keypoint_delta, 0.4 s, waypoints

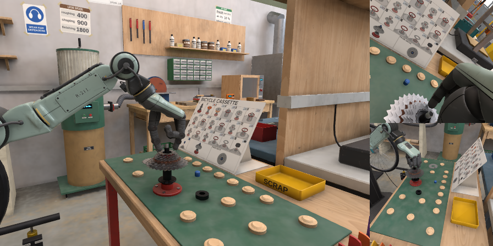R -52 193 696, 0 100 0, 93 0 37, 18, tips 19 30 149, 20 82 150, 8 53 89, -13 48 80. Base. Camera 340, 0 18 98, 100 0 0

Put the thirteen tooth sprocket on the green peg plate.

R500510500497500499505500502t500500500i500500500m500500499r500500500
